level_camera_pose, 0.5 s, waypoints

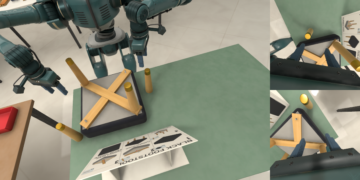R -424 458 347, 1 100 0, -98 1 21, 65. L -25 435 476, 0 100 -1, -23 -1 -97, 65. Base. Camera 752, -12 81 57, 99 14 0
R394614337501600500402501521065 L494609369500600499477499403065 B500500500

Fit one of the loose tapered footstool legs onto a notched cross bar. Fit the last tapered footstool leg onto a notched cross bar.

R391627309501600499409501459065 L497628378499600500529500404065
